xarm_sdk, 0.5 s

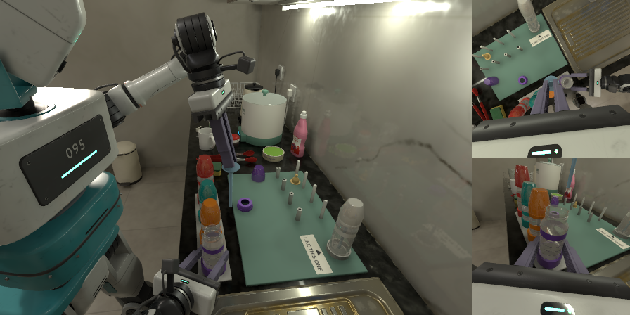R 404 36 57, 21 91 -36, 98 -22 0, 54. L 433 98 309, 25 -2 -97, -10 -100 0, 12. Base. Camera 498 -359 589, -9 86 -51, 99 12 3
right.set_servo_cartesian([403.5, 36.4, 57.3, -179.7, -69.2, 76.9])
right.set_gripper_position(357)
left.set_servo_cartesian([433.3, 97.7, 308.9, -179.8, -14.5, -5.6])
left.set_gripper_position(80)
base.move(0.0, 0.0, 0.0)

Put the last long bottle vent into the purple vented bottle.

right.set_servo_cartesian([403.6, 36.3, 56.3, -179.9, -68.8, 77.2])
right.set_gripper_position(292)
left.set_servo_cartesian([399.1, 36.2, 276.4, -180.1, -14.3, -5.6])
left.set_gripper_position(58)
base.move(-0.2, 0.0, 0.0)
